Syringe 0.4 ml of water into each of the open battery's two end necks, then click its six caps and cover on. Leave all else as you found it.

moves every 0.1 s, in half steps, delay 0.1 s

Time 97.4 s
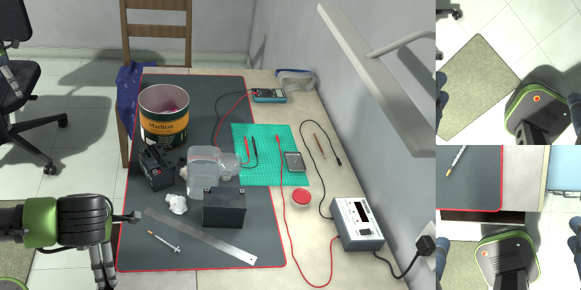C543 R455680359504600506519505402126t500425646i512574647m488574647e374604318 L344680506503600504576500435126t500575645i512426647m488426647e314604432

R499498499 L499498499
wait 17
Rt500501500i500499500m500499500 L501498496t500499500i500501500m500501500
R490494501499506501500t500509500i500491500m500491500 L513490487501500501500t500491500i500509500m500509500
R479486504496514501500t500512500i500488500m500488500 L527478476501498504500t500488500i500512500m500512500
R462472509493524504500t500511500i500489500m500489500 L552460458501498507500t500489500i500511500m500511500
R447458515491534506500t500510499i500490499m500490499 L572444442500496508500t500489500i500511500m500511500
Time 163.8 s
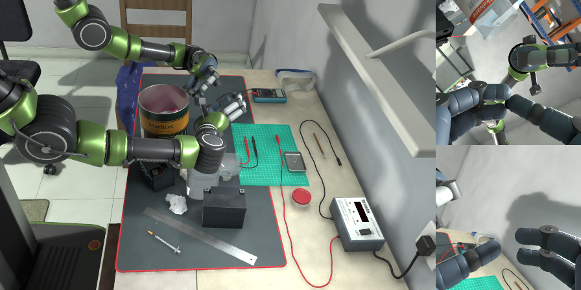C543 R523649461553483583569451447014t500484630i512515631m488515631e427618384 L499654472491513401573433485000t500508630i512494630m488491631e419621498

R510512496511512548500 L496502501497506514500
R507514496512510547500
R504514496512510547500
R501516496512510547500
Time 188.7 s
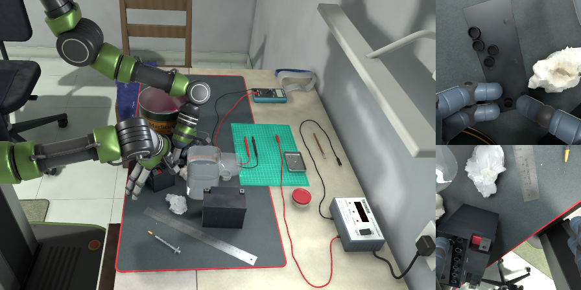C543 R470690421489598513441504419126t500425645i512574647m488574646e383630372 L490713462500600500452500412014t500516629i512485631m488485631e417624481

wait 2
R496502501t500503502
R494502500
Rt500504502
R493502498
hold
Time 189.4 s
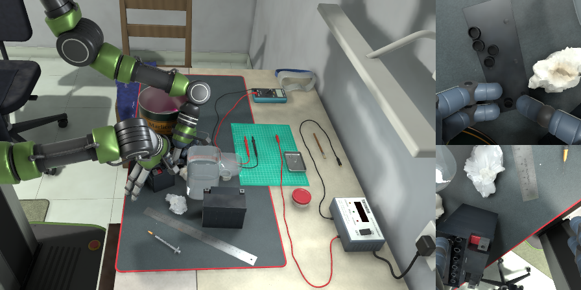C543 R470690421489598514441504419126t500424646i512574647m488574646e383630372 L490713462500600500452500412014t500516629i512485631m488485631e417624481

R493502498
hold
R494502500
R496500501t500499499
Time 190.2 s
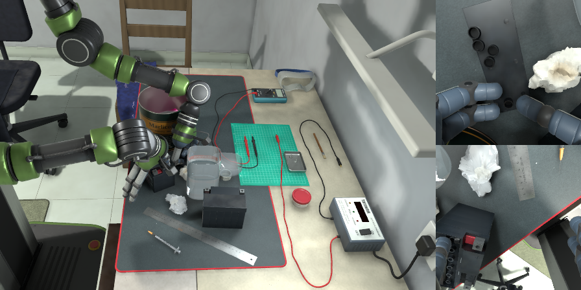C543 R468690420488598513441504419126t500426645i512574647m488574646e382630371 L490713462500600500452500412014t500516629i512485631m488485631e417624481

R494502500
R496502501
hold
R497502503
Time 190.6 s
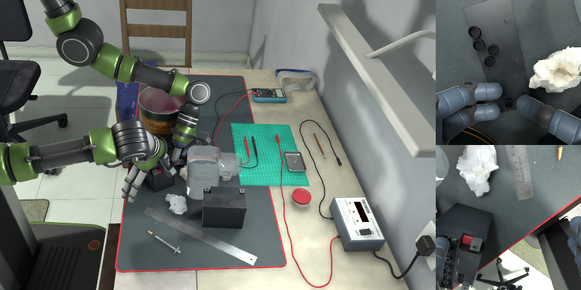C543 R468690420488598513441504419126t500425645i512574647m488574646e381630371 L490713462500600500452500412014t500516629i512485631m488485631e417624481

hold
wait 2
R497490503
R496480501
R493472498
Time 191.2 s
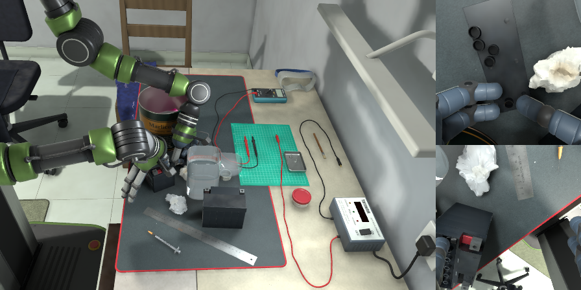C543 R468690420488598513441504419126t500425645i512574647m488574646e381630371 L490713462500600500452500412014t500516629i512485631m488485631e417624481

R489472497
hold
hold
R496496501
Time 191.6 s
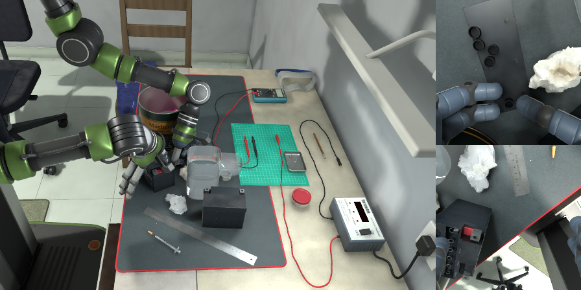C543 R467686419488598513441504419126t500425645i512574647m488574646e380630371 L490713462500600500452500412014t500516629i512485631m488485631e417624481

hold
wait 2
R492508497
R487514493500502500500
R487520493
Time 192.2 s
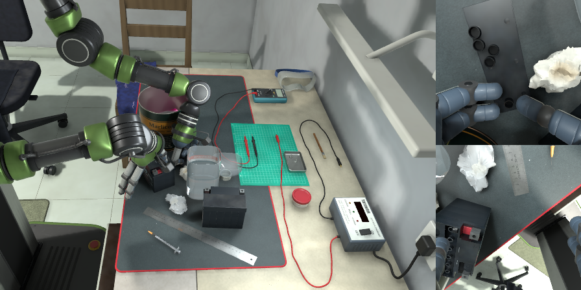C543 R466686419488598513441504419126t500425645i512574647m488574646e380630370 L490713462500600500452500412014t500516629i512485631m488485631e417624481

R490520496
hold
hold
hold
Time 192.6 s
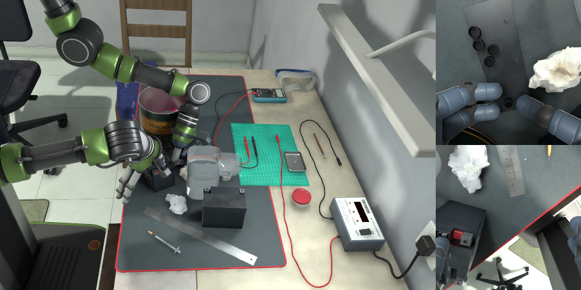C543 R465689418488598513440504420126t500425645i512574647m488574646e378630370 L490713462500600500452500412014t500516629i512485631m488485631e417624481

hold
hold
R497500500
hold
R497502500
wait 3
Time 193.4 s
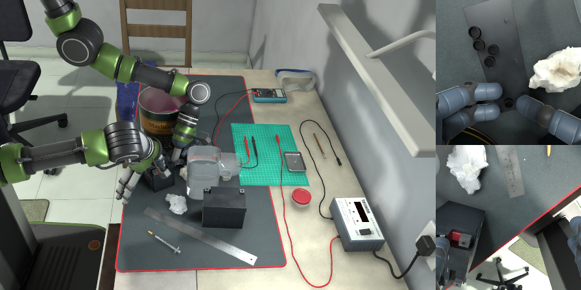C543 R465690417488598513440504420126t500425645i512574647m488574646e378630370 L490713462500600500452500412014t500516629i512485631m488485631e417624481

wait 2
R497502503
R497504503
hold
R497504503
R497504503
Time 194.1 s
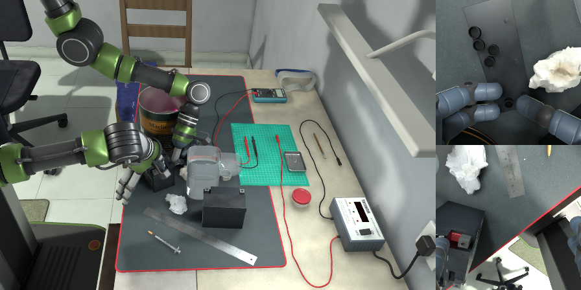C543 R465690418488598513440504420126t500425645i512574647m488574646e378630370 L490713462500600500452500412014t500516629i512485631m488485631e417624481

hold
R497502503499500501500t500501501
hold
hold
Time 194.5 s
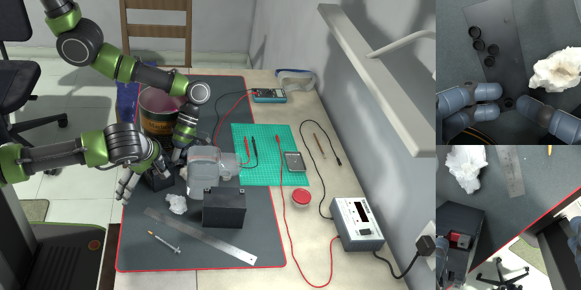C543 R465690418488598513440504420126t500424645i512574647m488574646e378630370 L490713462500600500452500412014t500516629i512485631m488485631e417624481

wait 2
Rt500502501
R500500503
hold
R500500506
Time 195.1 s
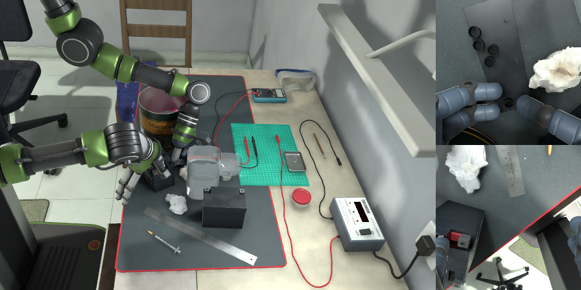C543 R465690418488598514440504420126t500424646i512574647m488574646e378630370 L490713462500600500452500412014t500516629i512485631m488485631e417624481

R500500506t500502500
R501500507
R503502506
R503502506
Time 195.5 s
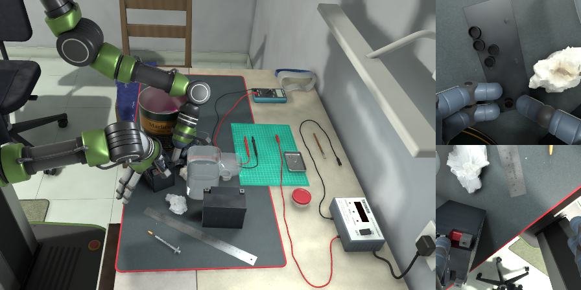C543 R465690418488598513440504420126t500426646i512574647m488574646e378630370 L490713462500600500452500412014t500516629i512485631m488485631e417624481

R503500506
R503500506t500499500
hold
R503502506
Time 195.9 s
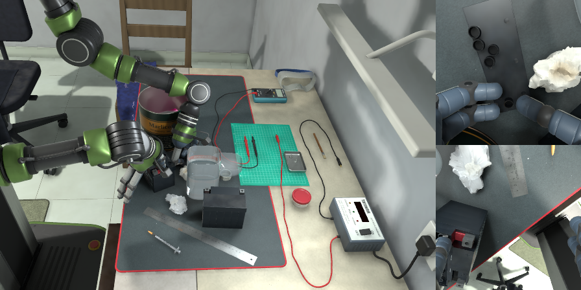C543 R466690419488598513440504420126t500426646i512574647m488574646e379630370 L490713462500600500452500412014t500516629i512485631m488485631e417624481

Rt500499500
hold
hold
hold
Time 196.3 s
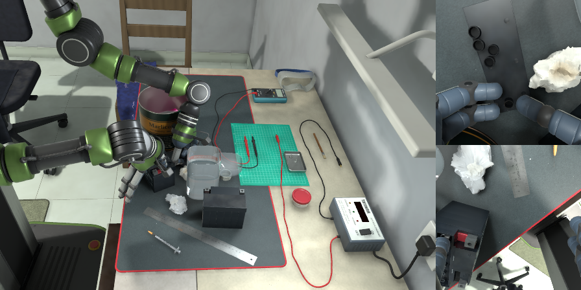C543 R466690419488598513440503420126t500425645i512574647m488574646e380630370 L490713462500600500452500412014t500516629i512485631m488485631e417624481

R499500501
hold
R496500501
R496502501500500500500
R494502500
R494502500t500501500
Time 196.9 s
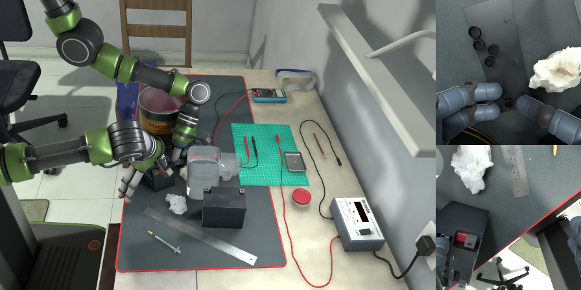C543 R466690419488598513440503420126t500424645i512574647m488574646e379630370 L490713462500600500452500412014t500516629i512485631m488485631e417624481

R493500501
R494500503
R496502504
R497502506
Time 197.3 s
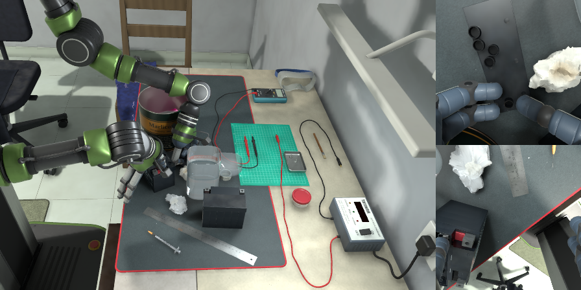C543 R465690419488598514440504420126t500424645i512574647m488574646e379630370 L490713462500600500452500412014t500516629i512485631m488485631e417624481

hold
R497500506
R496500504t500502501
hold
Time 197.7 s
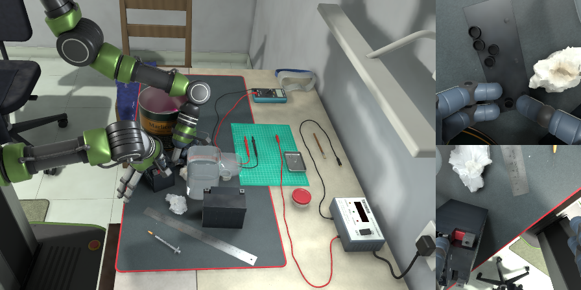C543 R465690419488598513440504420126t500424645i512574647m488574646e379630370 L490713462500600500452500412014t500516629i512485631m488485631e417624481

hold
R497502503
hold
hold
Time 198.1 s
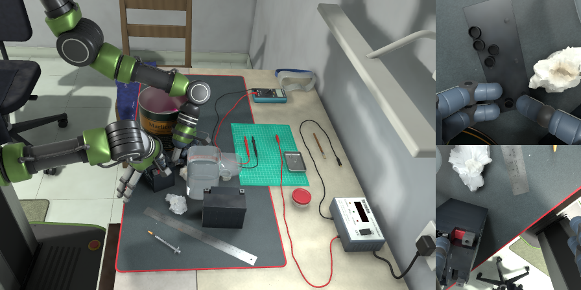C543 R465690420488598513440504420126t500425645i512574647m488574646e379630370 L490713462500600500452500412014t500516629i512485631m488485631e417624481

hold
hold
hold
R499496501
R500492500t500501501
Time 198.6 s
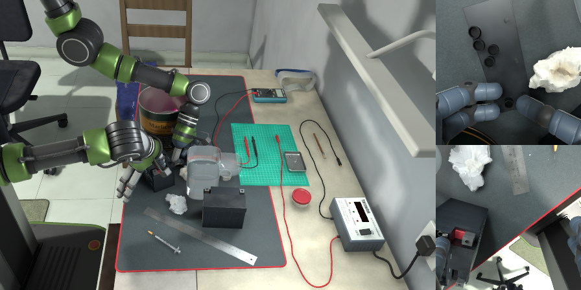C543 R465691420488598514440504420126t500425645i512574647m488574646e379630370 L490713462500600500452500412014t500516629i512485631m488485631e417624481

R501492496
R503494494
R504496493t500500499
R504500493t500499499
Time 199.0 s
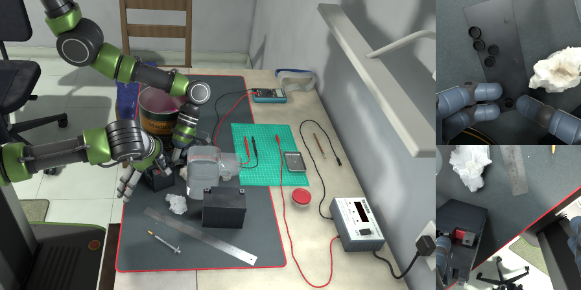C543 R465690419488598513440504420126t500426646i512574647m488574646e379630370 L490713462500600500452500412014t500516629i512485631m488485631e417624481

R501502496
R500506497
hold
R499506501
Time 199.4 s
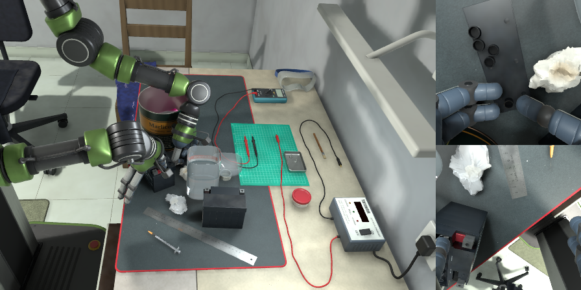C543 R466690418488598513441503420126t500425645i512574647m488574646e379630370 L490713462500600500452500412014t500516629i512485631m488485631e417624481

hold
R497504503
R497504503
hold
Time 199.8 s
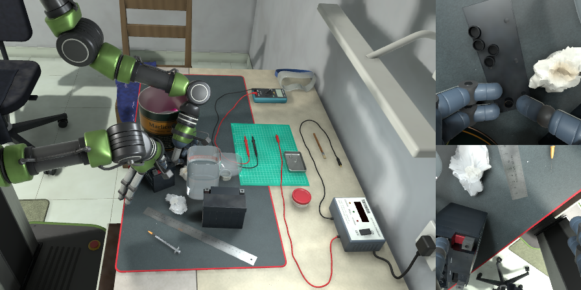C543 R466690418488598514440504420126t500424645i512574647m488574646e379630370 L490713462500600500452500412014t500516629i512485631m488485631e417624481

R497504503
Rt500501501
hold
hold
